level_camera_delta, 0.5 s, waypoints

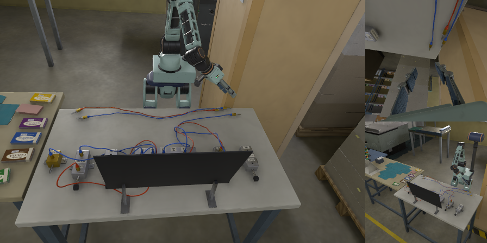R 296 700 998, 69 71 12, -42 27 87, 58. Base. Camera 1809, 6 68 73, 100 -9 0

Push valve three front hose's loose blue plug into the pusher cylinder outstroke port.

R526580520528526489499
